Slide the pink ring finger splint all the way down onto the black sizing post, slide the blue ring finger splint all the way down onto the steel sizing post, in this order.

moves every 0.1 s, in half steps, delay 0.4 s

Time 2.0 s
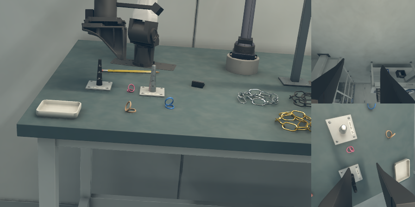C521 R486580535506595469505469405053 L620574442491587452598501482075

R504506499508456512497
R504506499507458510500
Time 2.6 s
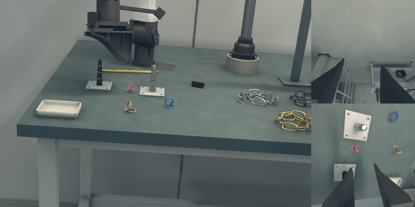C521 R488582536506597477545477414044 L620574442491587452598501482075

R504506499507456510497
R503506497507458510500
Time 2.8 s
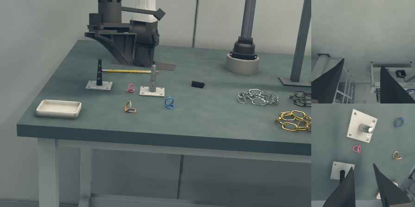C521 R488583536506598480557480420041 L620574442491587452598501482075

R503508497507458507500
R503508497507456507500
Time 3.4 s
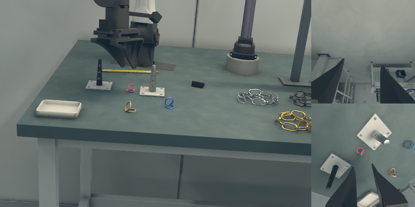C521 R490585536505599488585489449035 L620574442491587452598501482075

R504508499507456507500
R503508497508456506500
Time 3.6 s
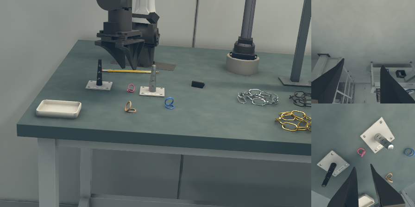C521 R490586536504599490592492461030 L620574442491587452598501482075

R502508496507456505500
R503508494507456505500
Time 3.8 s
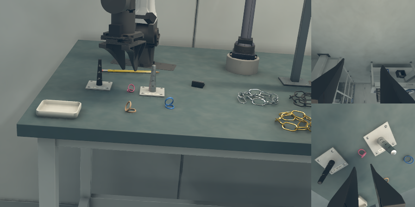C521 R491587536504600493596495474030 L620574442491587452598501482075

R503508497507456505500
R503508497508458506500
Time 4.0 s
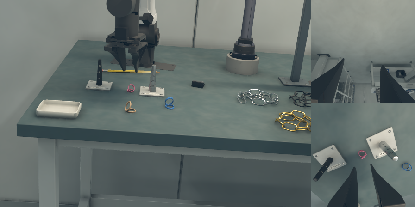C521 R491588536502600495599497487030 L620574442491587452598501482075

R503506497508458506500
R502506496507458505500
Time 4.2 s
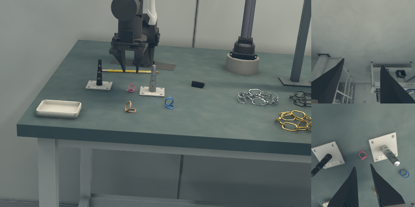C521 R491589536502600498600498501030 L620574442491587452598501482075

R500506497506462503500
R500506497506470503500
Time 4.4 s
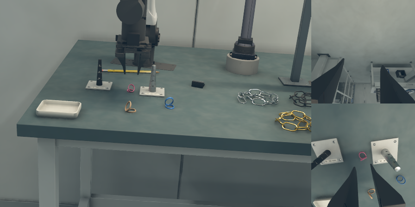C521 R492589536501600500599499515030 L620574442491587452598501482075

R499504499506478503500
R500504500
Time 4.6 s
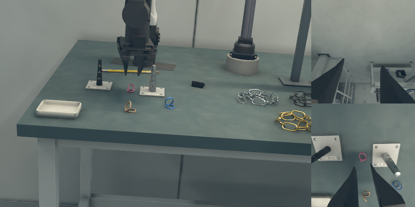C521 R492590536499600503596500528030 L620574442491587452598501482075

R499502499504494502500
hold
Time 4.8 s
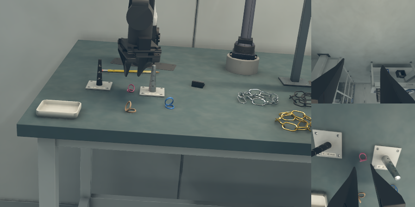C521 R492591536498600504592500538030 L620574442491587452598501482075

hold
R500502497
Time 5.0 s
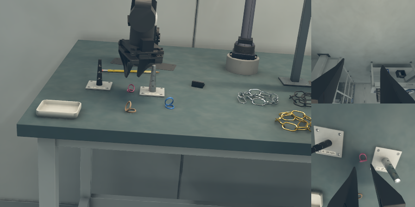C521 R492591536498600505590500543030 L620574442491587452598501482075

R500516503501498499500
R501532507503500497500
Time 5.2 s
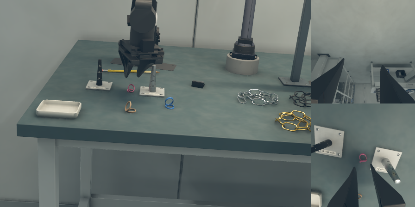C521 R492591536498600506590500544030 L620574442491587452598501482075

R501546510503500497500
R498550510
R497544508
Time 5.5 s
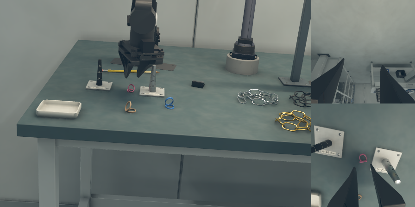C521 R492591536498600506590499544030 L620574442491587452598501482075

R497536506
R498526504
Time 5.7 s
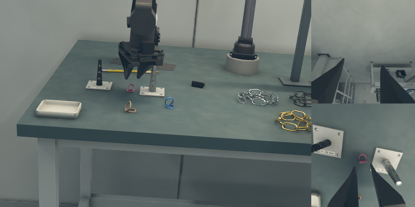C521 R492593536498600505590499544030 L620574442491587452598501482075

R498520504
hold
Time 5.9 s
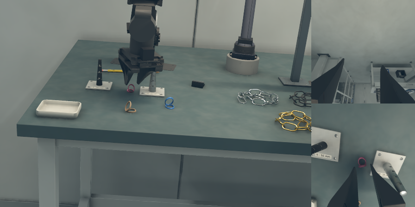C521 R492597537499600506590499544030 L620574442490587452598501482075

R500510506
hold
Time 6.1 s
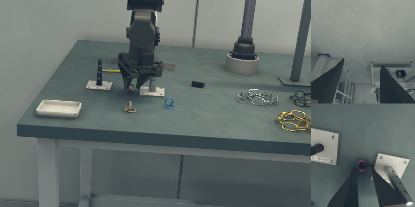C521 R492600537499600506590499544030 L620574442491587452598501482075

hold
R500506503501500499493
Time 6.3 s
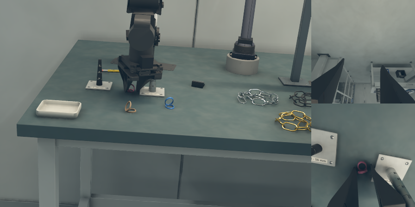C521 R492601537499600506590499544030 L620574442491587452598501482075

R500502500500500500484
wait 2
R499502499
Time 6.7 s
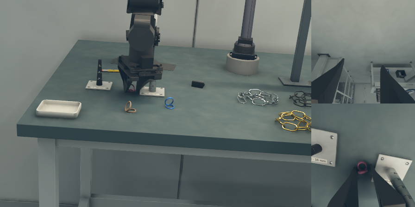C521 R492601537499600506590499544030 L620574442491587452598501482075

R499502499500500500495
hold
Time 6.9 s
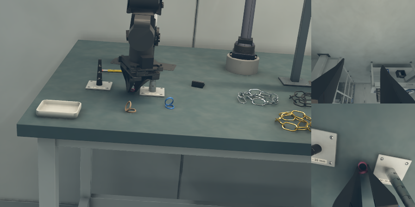C521 R492601537499600506590499544017 L620574442491587452598501482075

hold
R500490503496502496500
R498476507492504491500
R487456509484508485500
R475440512475512482500
R465436513468514483500
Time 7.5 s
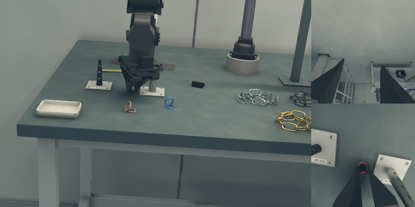C521 R492601537499600506590498544017 L620574442491587452598501482075

R461440511467512484500
R457446515465510486500
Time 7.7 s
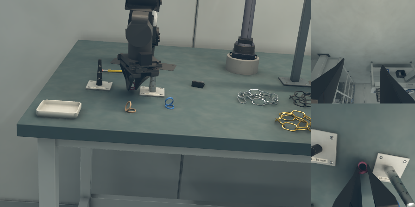C521 R492599537502600503590497543017 L620574442491587452598501482075

R451450518465510489500
R447456519464510493500
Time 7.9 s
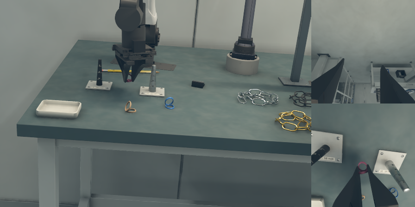C521 R489593537508599493592495539017 L620574442491587452598501482075

R445460518465508497500
R454472515470506497500
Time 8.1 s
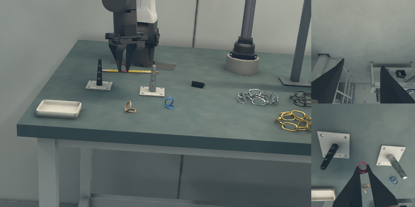C521 R485587538512598482593496536017 L620574442490587452598501482075

R464482511477504499500
R479494506484502501500
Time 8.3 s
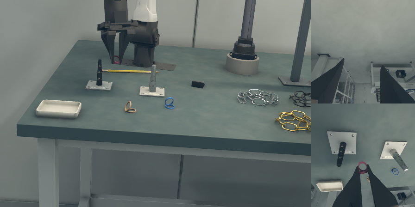C521 R480583540514595471594496533017 L620574442491587452598501482075

R489500502490502501500
R496502501494500500500
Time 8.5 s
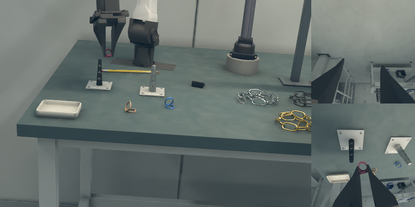C521 R475579541513591460595499530017 L620574442491587452598501482075

hold
hold
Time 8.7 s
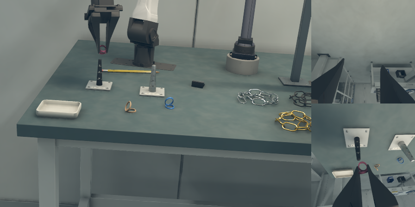C521 R472578542513588454596501529017 L620574442491587452598501482075

hold
R500510500500500500500
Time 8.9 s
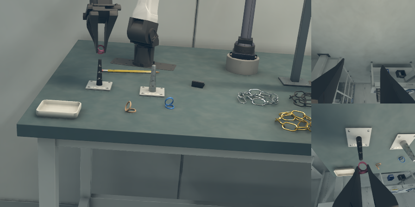C521 R471578542512587452596502528017 L620574442491587452598501482075

R500518500504500502500
R500526500
R500530500
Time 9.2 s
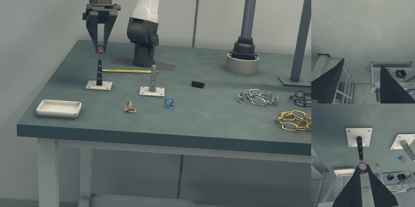C521 R471578542512587452596502528017 L620574442491587452598501482075

R501534501
R501534501
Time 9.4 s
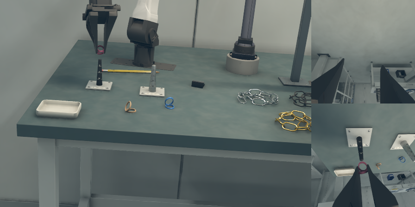C521 R471579542512587452596502528017 L620574442491587452598501482075

R501536501
R503538503
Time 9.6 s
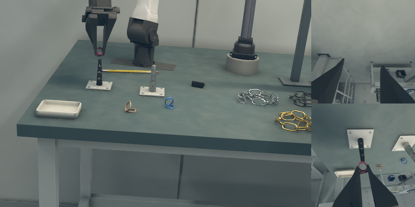C521 R470580542511587453596503528017 L620574442491587452598501482075

R503544503
R504550502
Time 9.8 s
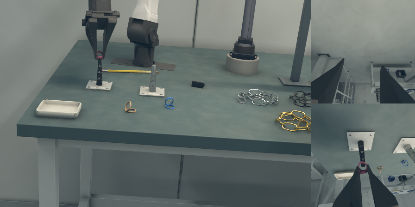C521 R470583542512588453596502528017 L620574442491587452598501482075

R504554504
R504552504
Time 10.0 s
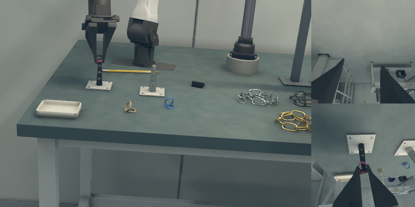C521 R470586542512588453596502528017 L620574442491587452598501482075

R503546506
R503542506504502499500
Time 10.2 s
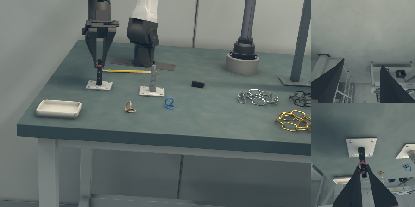C521 R470589542512587453596502528017 L620574442491587452598501482075

R503534506
R504534507
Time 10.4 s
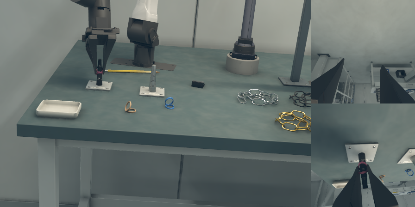C521 R471593542512587453596503528017 L620574442491587452598501482075

R504534507
hold
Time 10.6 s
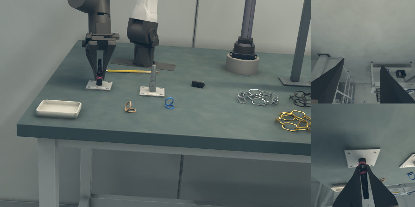C521 R471596542512587452596503528017 L620574442491587452598501482075

hold
R503516503503500500500
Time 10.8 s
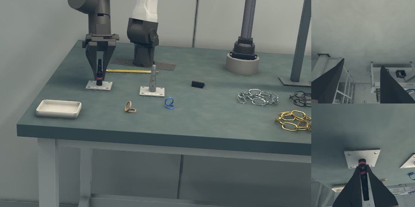C521 R471597542512587452596502528017 L620574442491587452598501482075

R500500500500500500500
R500492500
R499490499
hold
hold
R500490497500500500522
hold
R499490499
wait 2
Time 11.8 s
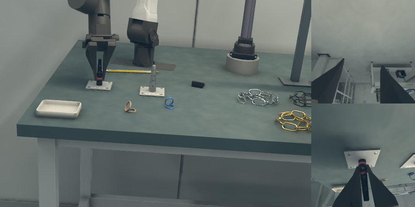C521 R471597542511587452596502527017 L620574442491587452598501482075

hold
R493472501501500501500
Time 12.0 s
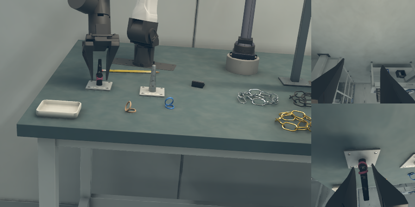C521 R471596541512587452596502527039 L620574442491587452598501482075

R491452508506500500500
R495420513511496500500
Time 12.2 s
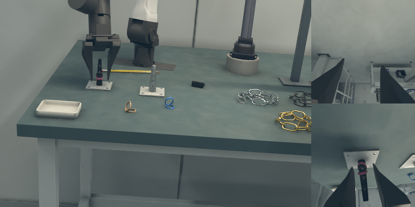C521 R471597542512587453596502527039 L620574442491587452598501482075

R504400516517494501500
R528402501521496499500
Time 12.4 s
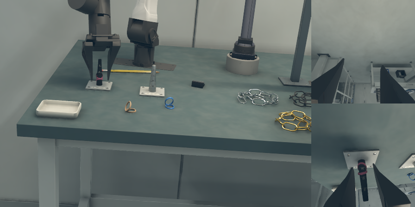C521 R471596542512587453596501527039 L620574442491587452598501482075

R556424481526496498500
R581462455525496501500
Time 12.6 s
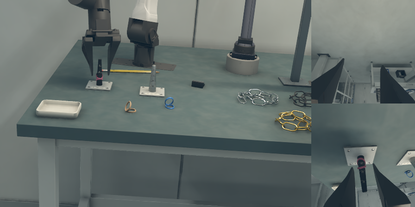C521 R471592543513589456596500528039 L620574442491587452598501482075

R590492439524496502500
R596514430522496507500
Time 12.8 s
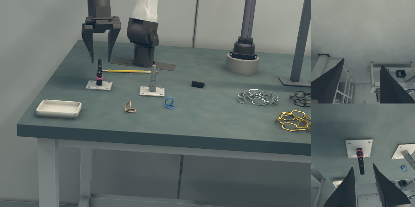C521 R471583544514591461596498529039 L620574442491587452598501482075

R595524432521496508500
R596530436521496511500
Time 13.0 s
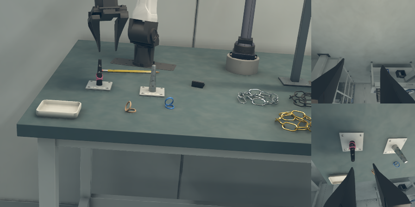C521 R478576542515594469595494530039 L620574442490587452598501482075

R596534439519496512500
R595538437519494515500
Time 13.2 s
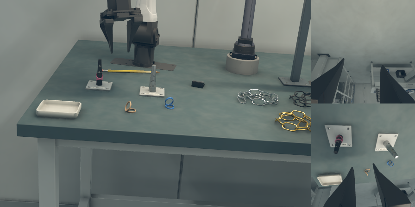C521 R486577536515596476595493531039 L620574442491587452598501482075

R589542437518494513500
R569542448512496513500
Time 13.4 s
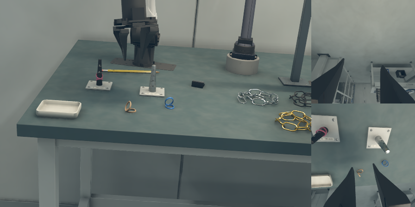C521 R495579530513598482595494532039 L620574442491587452598501482075

R548542464508498509500
R525536485507498507500
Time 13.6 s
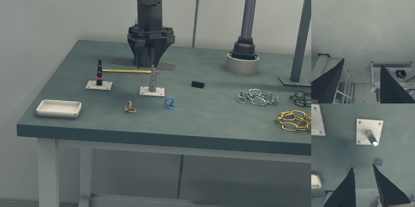C521 R504582524509599488594495533039 L620574442491587452598501482075

R510530499507498505500
R503520500
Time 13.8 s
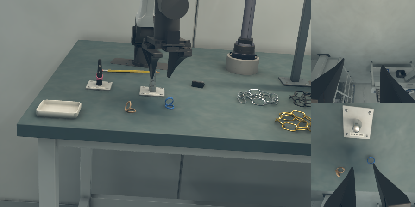C521 R511586518505600493594498535039 L620574442490587452598501482075

hold
hold
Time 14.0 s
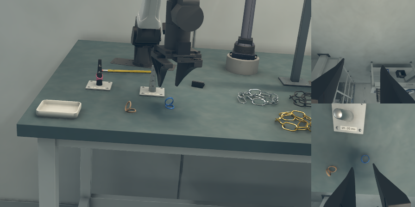C521 R515589515503600495594499535039 L620574442491587452598501482075

hold
R503520503
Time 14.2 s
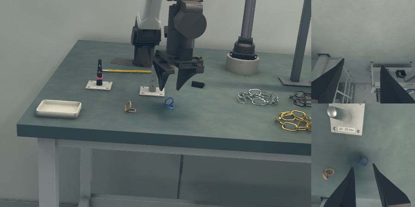C521 R516591516502600497593499536039 L620574442491587452598501482075

R504532504
R504546504503502500500
R504548504
